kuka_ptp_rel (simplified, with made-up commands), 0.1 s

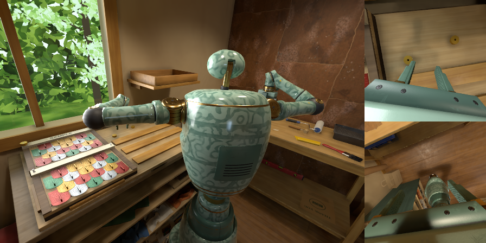R joints 153 91 -117 121 -136 149 -147, 337 -431 240, 0 1 -100, -86 -50 -1, 110. L joints 111 102 -107 118 -131 81 12, 404 520 88, 36 11 -93, 26 -97 -1, 50. Torso joints 288. Base. Camera -611 336 567, 90 -19 -40, -18 -98 6

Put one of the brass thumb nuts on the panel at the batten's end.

L: PTP_REL {A1 -0.93, A2 -3.63, A3 -1.02, A4 -0.65, A5 -1.53, A6 -2.58, A7 5.19}
